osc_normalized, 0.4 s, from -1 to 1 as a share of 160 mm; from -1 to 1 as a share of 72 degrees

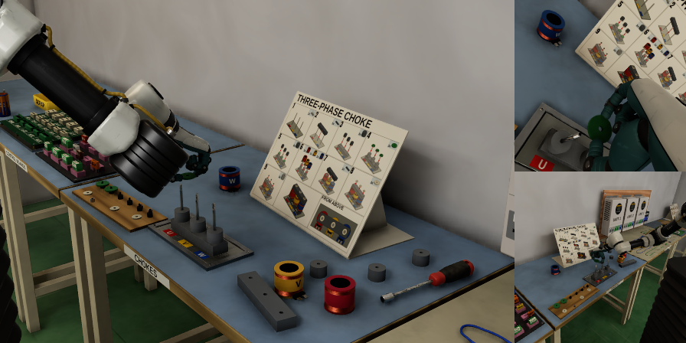R 340 -484 124, 0 0 -100, 51 -86 0, 16, tips 17 25 106, 18 67 108, 6 44 66, -10 42 59, -22 41 54. Base. Camera -1042 -489 663, 93 -10 -35, -11 -99 -1

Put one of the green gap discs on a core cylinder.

[0.034, 0.084, -0.084, 0.001, 0.000, 0.003, 0.73, 0.000, 0.000, 0.000, 0.000, 0.000, 0.000, 0.000, 0.000, 0.000, 0.000, 0.000, 0.000, 0.000, 0.000, 0.000, 0.000, 0.000, 0.000]
